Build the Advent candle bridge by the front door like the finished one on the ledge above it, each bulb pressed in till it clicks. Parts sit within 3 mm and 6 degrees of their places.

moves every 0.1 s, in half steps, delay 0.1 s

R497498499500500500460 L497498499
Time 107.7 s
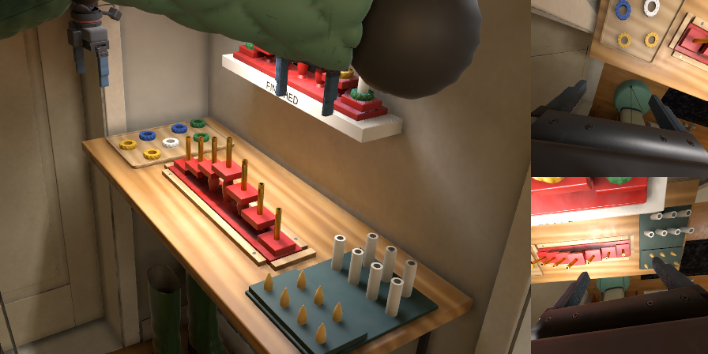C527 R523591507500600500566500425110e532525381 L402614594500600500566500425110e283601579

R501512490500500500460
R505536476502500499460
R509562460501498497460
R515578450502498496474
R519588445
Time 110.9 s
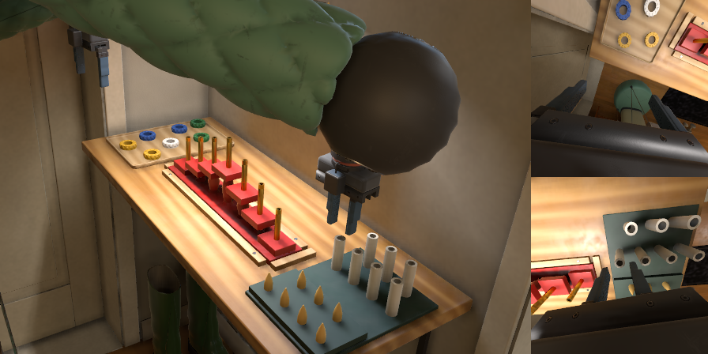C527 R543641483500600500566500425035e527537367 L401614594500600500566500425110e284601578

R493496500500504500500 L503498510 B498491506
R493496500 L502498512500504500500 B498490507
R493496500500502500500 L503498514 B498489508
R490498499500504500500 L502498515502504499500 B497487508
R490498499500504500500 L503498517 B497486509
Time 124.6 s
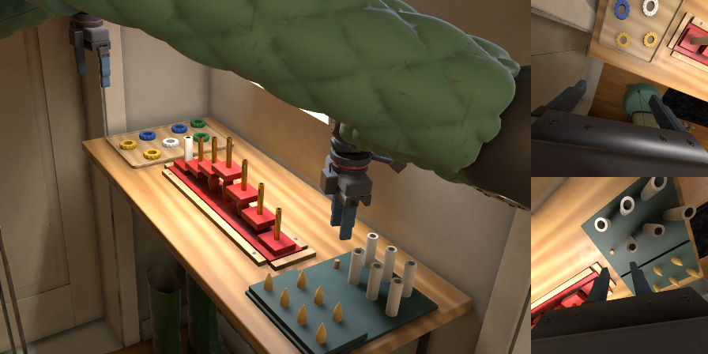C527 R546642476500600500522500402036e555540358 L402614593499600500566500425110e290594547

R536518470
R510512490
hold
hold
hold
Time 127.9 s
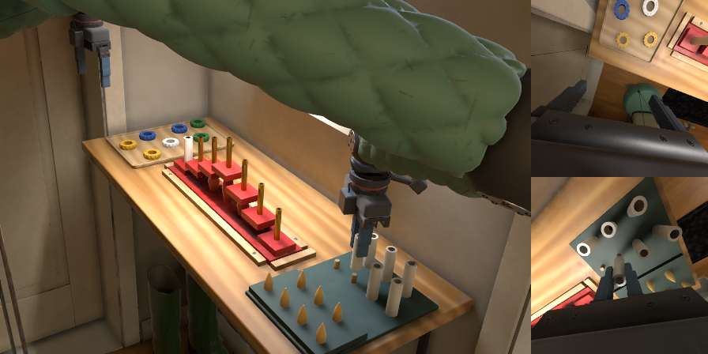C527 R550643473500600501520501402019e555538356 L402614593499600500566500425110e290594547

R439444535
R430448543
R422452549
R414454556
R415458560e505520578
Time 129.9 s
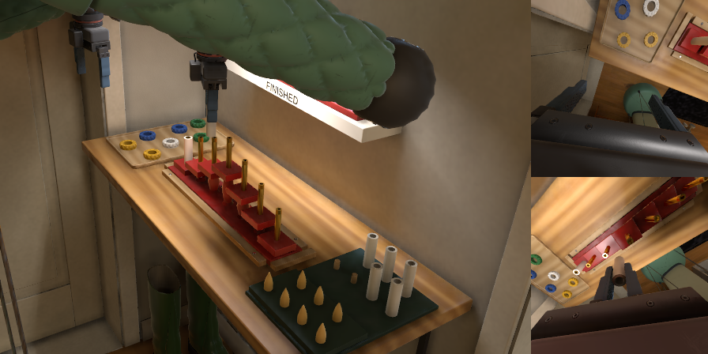C527 R475616548499600499520500402019e539556442 L402614594499600500566500425110e290594547

R475526577
R480528562
R491524533
R498516508
R502508496
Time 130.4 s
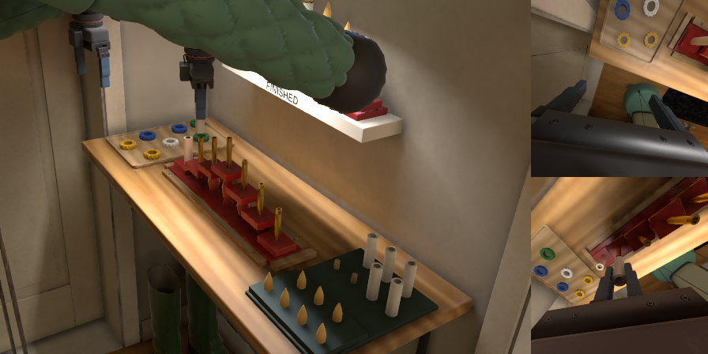C527 R470623564500600500520500402019e531558453 L402614594500600500566500425110e290595547

hold
hold
R499496498
hold
hold
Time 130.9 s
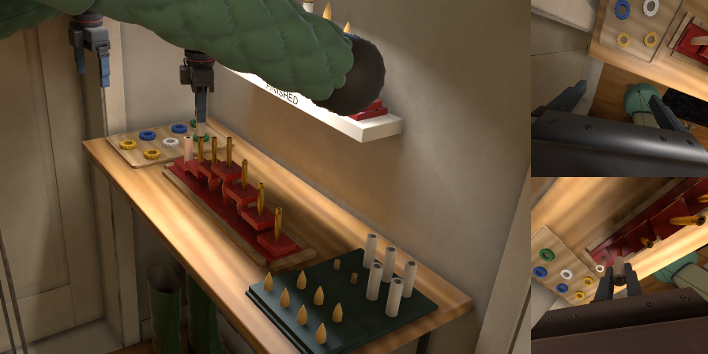C527 R470624564500600500520500402019e531558453 L402614594500600500566500425110e290595547

R502496496
hold
R501496495
hold
hold
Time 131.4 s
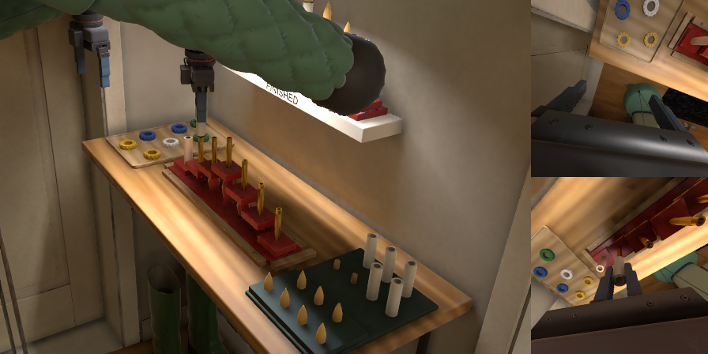C527 R470624564500600500520500402019e531558453 L402614594500600500566500425110e290595547

R501498497
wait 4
R499502498
R499506498
R498510497
R500510496
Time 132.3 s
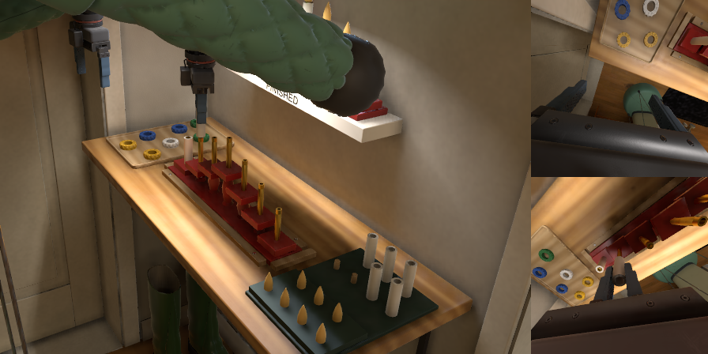C527 R470626564500600500520500402019e531559453 L402614594500600500566500425110e290595547

hold
hold
hold
R501520497
R501544497
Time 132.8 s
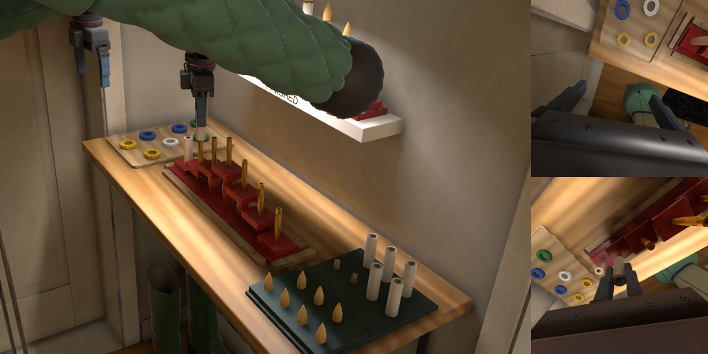C527 R470627564500600500520500402019e530560453 L402614594500600500566500425110e290594547

R499560498
R499560498
R501546497
R501528497
R501512497
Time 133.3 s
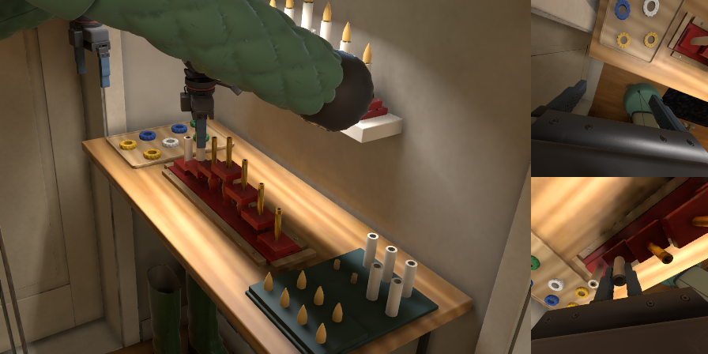C527 R470642564500600500520500402019e527565453 L402614594500600500566500425110e290595547

R500506496499500498516
hold
hold
hold
R501494497
R501482497
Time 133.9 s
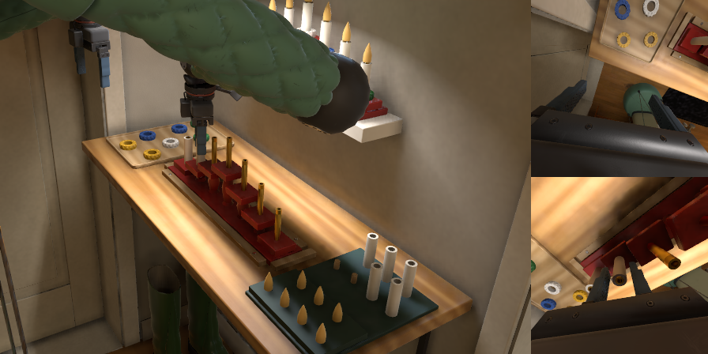C527 R470643564500600499520499402035e526565453 L402614594500600500566500425110e290595547

R502466496
R506436490
R509412479501500502500e522474490
R519410452
R528426424
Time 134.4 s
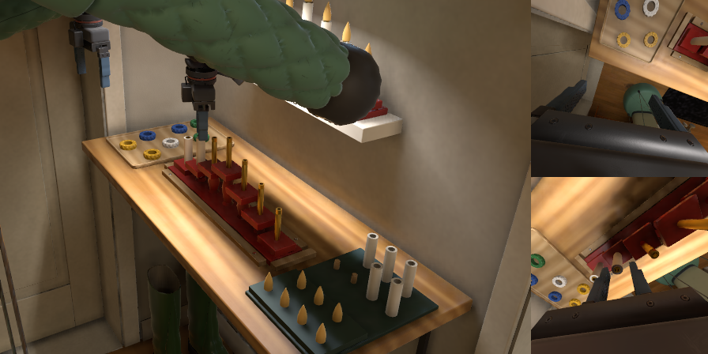C527 R472629561500600500520500402035e533559448 L402614594500600500566500425110e290594547

R535454408
R539476399500500500500
R545490394
R547496397
R552502401
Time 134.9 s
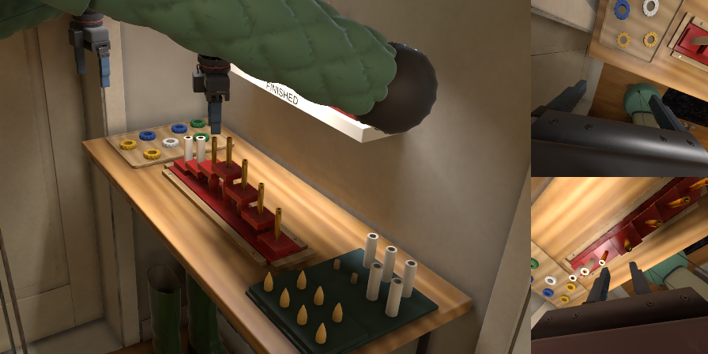C527 R482620536500600501520501402035e546554424 L402614594500600500566500425110e290594547

R557506403
R563512409
R568516410
R570516414
R575518413
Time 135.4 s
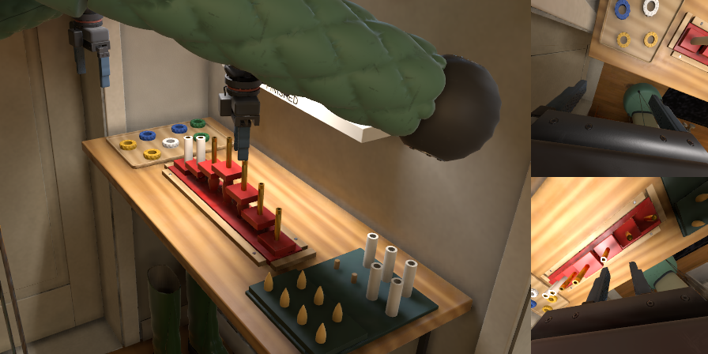C527 R498623512500600500520500402035e554549396 L402614594500600500566500425110e290594547

R577518417
R576518420
R576518424
R582522425
R581524428
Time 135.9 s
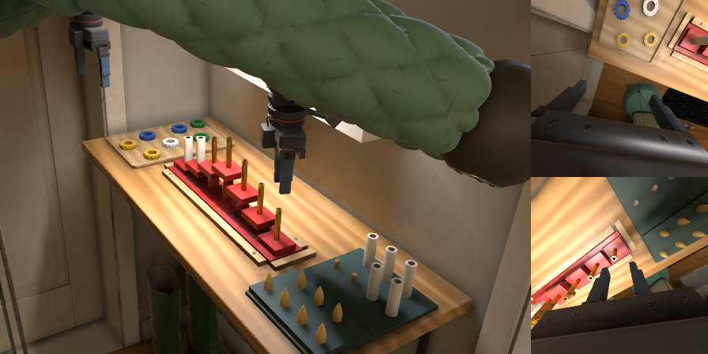C527 R519629490500600500520500402035e556542371 L402614593500600500566500425110e290594547

R582526430
R584526433
R585528435
R583530436
R581532440
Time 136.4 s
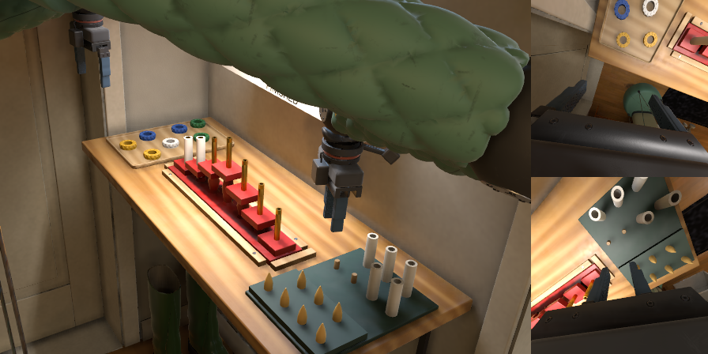C527 R542637472500600500520500402035e555536353 L402614593499600500566500425110e290594547

R574532448
R563530457
R534522476
R508512491
R497504499
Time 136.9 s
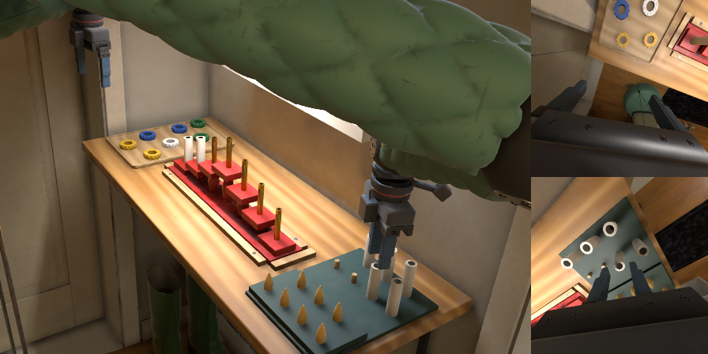C527 R558645462500600500520500402035e553535348 L403614593499600500566500425110e290594547

hold
hold
hold
hold
hold
R494496501
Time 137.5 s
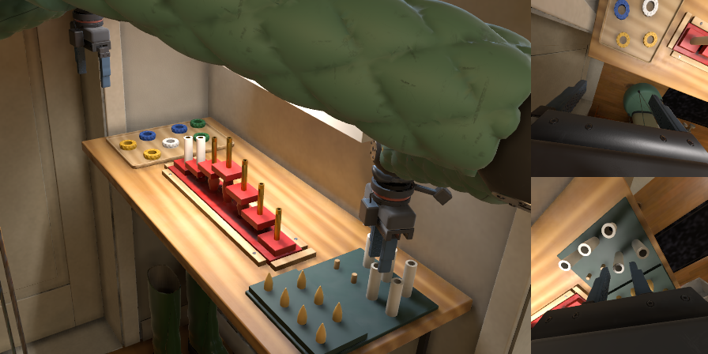C527 R558645462500600500520500402035e553535348 L403614593499600500566500425110e290594547

hold
hold
hold
R498512501
R498528501e503514521
